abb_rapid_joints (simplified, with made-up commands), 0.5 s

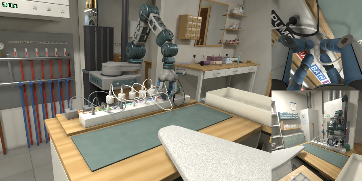R joints -77 77 22 119 0 39 74, 438 164 864, 0 0 -100, 28 -96 0, 26, tips 0 -22 157, 22 0 157, 0 22 157, -23 0 157. Torso joints 586. Base. Camera 1180 -541 1180, -80 53 -28, 54 84 4
MoveAbsJ [-77.0,76.9,22.2,119.1,-0.1,38.5,73.9], v10, fine, tool0;
g_MoveTo 25.6;
Set_thumb [0.0,-22.2,157.5];
Set_index [22.5,0.0,157.5];
Set_middle [0.0,22.4,157.4];
Set_ring [-22.6,0.0,157.4];
Set_torso [586.3];
Set_base [0.0,0.0,0.0];

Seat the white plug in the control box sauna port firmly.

MoveAbsJ [-76.7,76.5,17.8,118.7,-0.2,43.3,74.0], v60, fine, tool0;
g_MoveTo 25.1;
Set_thumb [0.0,-22.7,157.2];
Set_index [22.1,0.0,157.3];
Set_middle [0.0,22.2,157.5];
Set_ring [-22.3,0.0,157.2];
